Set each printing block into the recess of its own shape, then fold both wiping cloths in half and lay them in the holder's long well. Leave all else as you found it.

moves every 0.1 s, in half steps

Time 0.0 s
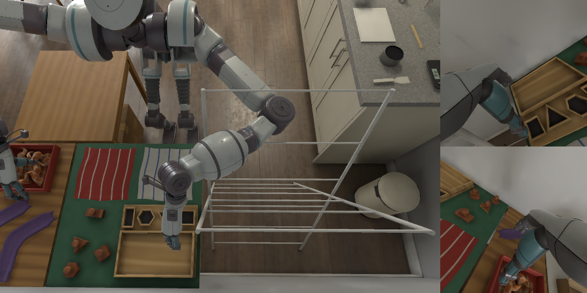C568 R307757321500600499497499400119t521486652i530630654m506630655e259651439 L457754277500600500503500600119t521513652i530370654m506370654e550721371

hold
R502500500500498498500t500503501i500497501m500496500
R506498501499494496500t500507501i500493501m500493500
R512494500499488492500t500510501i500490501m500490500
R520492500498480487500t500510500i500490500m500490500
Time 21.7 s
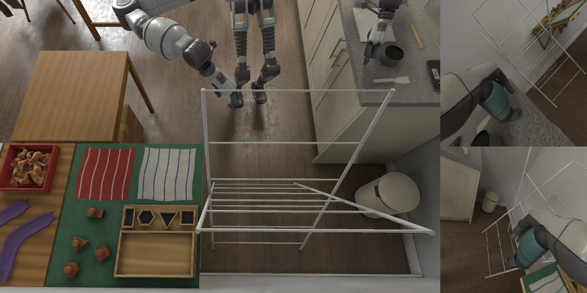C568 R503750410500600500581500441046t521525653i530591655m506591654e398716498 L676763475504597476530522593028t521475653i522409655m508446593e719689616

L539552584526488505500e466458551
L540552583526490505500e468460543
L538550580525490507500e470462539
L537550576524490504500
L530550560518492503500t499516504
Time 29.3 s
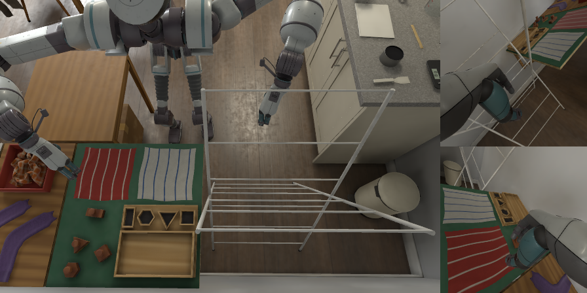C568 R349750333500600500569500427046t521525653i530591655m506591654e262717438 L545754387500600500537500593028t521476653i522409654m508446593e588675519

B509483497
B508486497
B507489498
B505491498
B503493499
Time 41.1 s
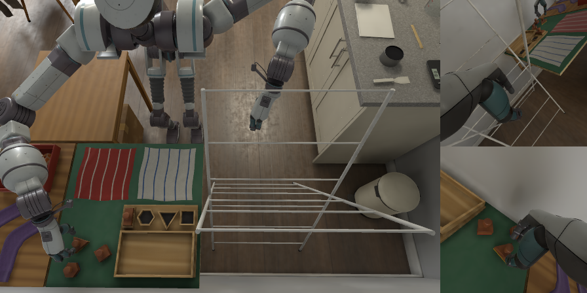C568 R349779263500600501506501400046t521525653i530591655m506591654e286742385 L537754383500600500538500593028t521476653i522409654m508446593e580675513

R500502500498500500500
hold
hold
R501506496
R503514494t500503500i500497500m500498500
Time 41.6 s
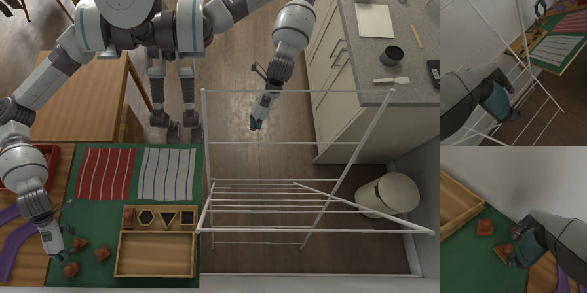C568 R349780263500600500506500400046t521525653i530591655m506591654e286742385 L537754383500600500538500593028t521476653i522409654m508446593e580675512

R503522494t500507500i500494500m500495500
R503528496t500510500i500491500m500492500
R500528500t500511500i500490500m500490500
R498524500t500509500i500494500m500489500
R498514500500500500500t500504500i500494500m500495500
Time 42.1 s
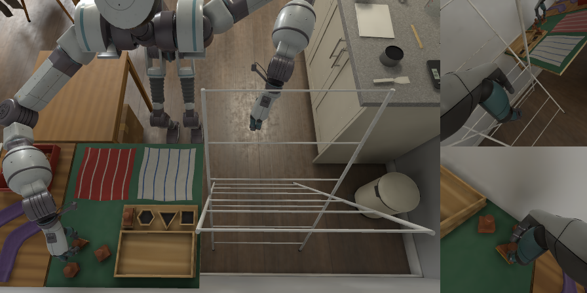C568 R349786262500600500506500400022t521537654i530580655m506579655e287745385 L537754383500600500538500593028t521476653i522409654m508446593e580675512

R500510500t500500499i500498500m500500499
Rt501511496i500491497m500498498
Rt502522492i500484494m500494497
Rt503528490i500481493m501492497
Rt504530489i499479492m501492497
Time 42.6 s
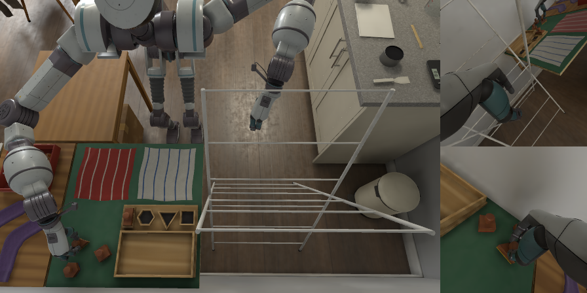C568 R349787262500600500506500400017t521540652i530578654m506577653e287745385 L537754383500600500538500593028t521476653i522409654m508446593e580675512

R498498500t504531489i499479492m501491497
R498488500t504530489
R500472500t504528490
R506442501t504525491i499481494m500492497e498474491
R516420503500498500500t504523492i498483494e499466486
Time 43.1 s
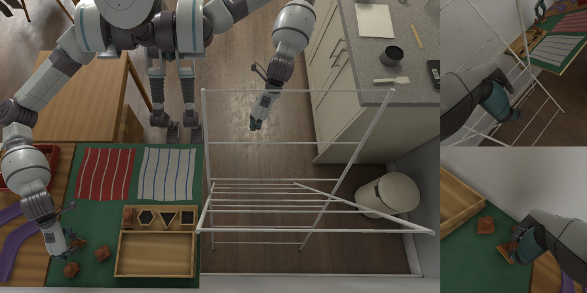C568 R349782262500600500506500400017t521540652i531577654m506577654e286743385 L537754382500600500538500593028t521476653i522409654m508446593e580675512

R539416511500496500500t504521493i498484495m500493498e506468481
R565434520500494500500t504520494i499485495m501494498e515480476
R589458524500492500500t503519494i499486495
R602482529502490500500t502517495m501495498
R610496530502490500500t502516495i499487496
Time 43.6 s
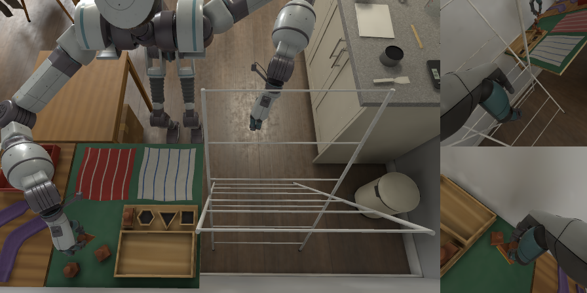C568 R366768267500600500512500401017t522540653i530578655m506577654e290739379 L537754383500600500538500593028t521476653i522409654m508446593e580675512

R610498530500490500500i499488496e538508468
R612500533500490500500m500496498e541506467
R610500534500490500500e543508467
R610500532500490498500e547510466
R610500532500490498500t502518494i500486495m501495498
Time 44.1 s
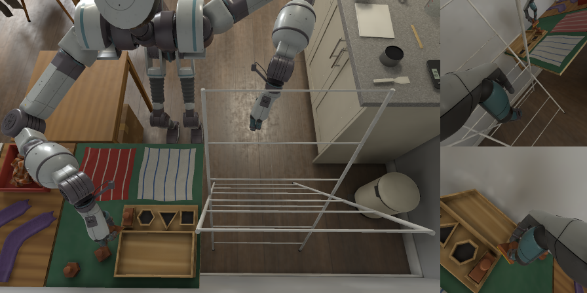C568 R394767275500600500520500402017t522540653i530578655m505577653e301741371 L537754383500600500538500593028t521476653i522409654m508446593e580675512

R610500532502488500500
R610500532502490500500
R610500532500490500500t503520493i499485495m501494497e561506464
R610500532500490498500t503521493e563504467
R606502532500490498500e565504469
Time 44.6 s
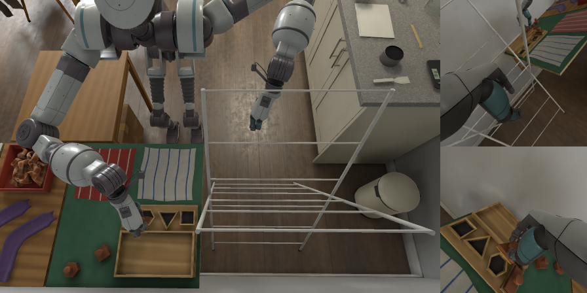C568 R423768283500600500529500404017t522540652i531578654m506577653e317744362 L537754383500600500538500593028t521476653i522409654m508446593e580675512

R600510529500490500500t503522493i499484495m500493498e564510473
R579532525500492500500e552520483
R554548516e534526494
R525548507
R509538504t502520493m501494497
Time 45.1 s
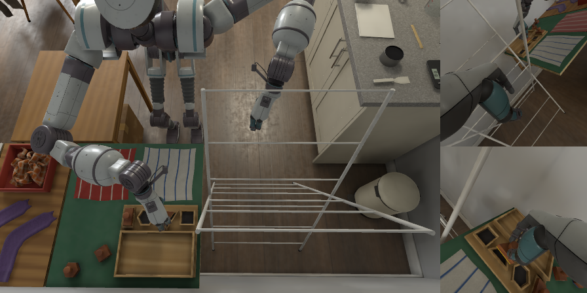C568 R440776289500600501534501406017t522540652i531578655m506577654e328748358 L537754383500600500538500593028t521476653i522409654m508446593e580675512

R500520500498498500500
Rt502519494i498486495
hold
hold
R498504502500496500500i499485495
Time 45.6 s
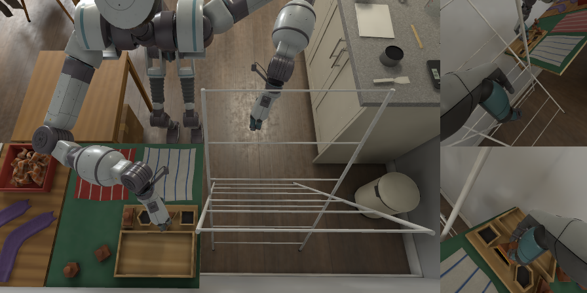C568 R441778289500600500535500406017t522540653i530578654m506577653e328750359 L537754383500600500538500593028t521476653i522409654m508446593e580675513

R498508502500490500500
R498512502500490500500
R500516500
R500520500
R502522500
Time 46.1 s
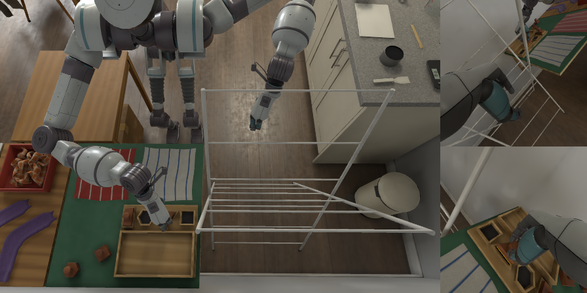C568 R440782289500600500540500408017t522540653i530578654m506577653e327751360 L537754383500600500538500593028t521476653i522409654m508446593e580675513

R502520500
R500518500
R500512500
hold
hold
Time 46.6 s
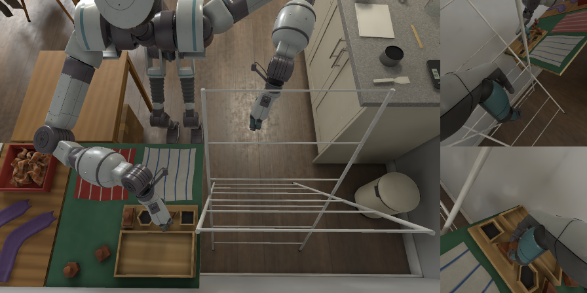C568 R440784289500600499540499408017t522539653i530578654m506577653e327753360 L537754383500600500538500593028t521476653i522409654m508446593e580675513

hold
R500494500
R502480498
R503470496
R503468496e502478490
R502478498
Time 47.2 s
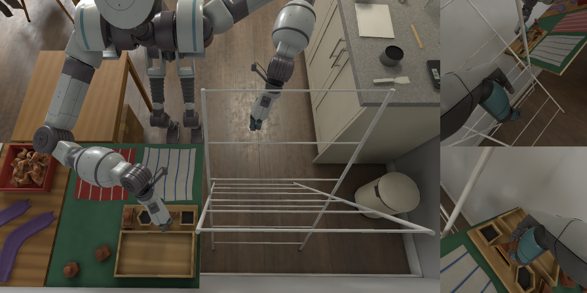C568 R441780288500600500540500408017t522539653i530578654m506577653e327750359 L537754383500600500538500593028t521476653i522409654m508446593e580675512

hold
hold
hold
R498504502500498500500
R497506504
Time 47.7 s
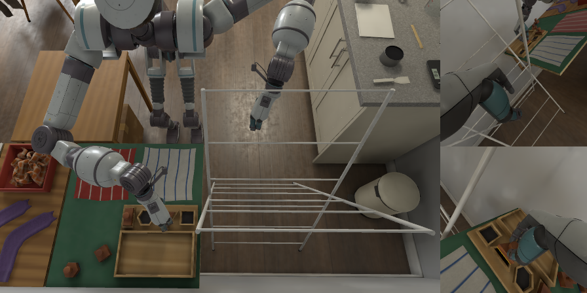C568 R441779288500600500541500409017t522539653i530578654m506577653e327749359 L537754383500600500538500593028t521476653i522409654m508446593e580675512

R497512504
R500516502
R500520500
R502520500
R500518500
